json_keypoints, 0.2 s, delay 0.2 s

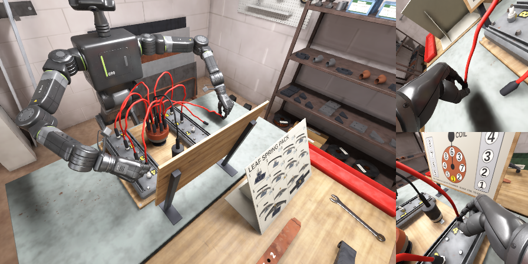R 615 -170 149, -22 65 -73, 94 33 2, 3, tips 15 34 124, 16 58 125, 6 45 63, -10 43 56, -22 42 51. L 523 390 62, 0 -1 -100, -100 5 0, 2, tips 21 -35 124, 16 -59 125, 7 -45 62, -10 -43 56, -22 -42 51. Base. Camera 1071 -338 764, -52 51 -68, 66 75 5
{"right": {"points": [640.6, -248.5, 235.7, 603.9, -174.0, 148.3, 625.2, -166.5, 148.7], "thumb": [15.2, 33.9, 123.6], "index": [16.2, 58.2, 125.1], "middle": [6.1, 44.7, 63.2], "ring": [-10.2, 42.7, 55.8], "little": [-21.8, 41.7, 51.2]}, "left": {"points": [523.1, 391.7, 181.7, 512.2, 390.5, 61.7, 534.5, 389.3, 61.8], "thumb": [20.9, -34.7, 124.0], "index": [15.7, -58.9, 125.2], "middle": [6.7, -45.2, 62.2], "ring": [-10.4, -43.4, 55.6], "little": [-21.9, -41.7, 50.6]}, "base": [0.0, 0.0, 0.000]}

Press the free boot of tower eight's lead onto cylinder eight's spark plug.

{"right": {"points": [639.1, -249.4, 227.6, 603.6, -174.5, 140.2, 622.4, -167.8, 140.6], "thumb": [20.0, 68.0, 106.8], "index": [22.8, 24.0, 106.0], "middle": [6.0, 44.7, 63.1], "ring": [-10.6, 42.1, 56.2], "little": [-21.4, 41.7, 51.3]}, "left": {"points": [527.0, 386.1, 193.2, 517.3, 382.0, 73.2, 537.3, 380.6, 73.3], "thumb": [19.4, -68.7, 107.0], "index": [23.7, -23.9, 105.3], "middle": [6.7, -45.3, 62.2], "ring": [-10.6, -43.7, 55.3], "little": [-21.4, -41.7, 50.6]}, "base": [0.1, 0.0, 0.000]}
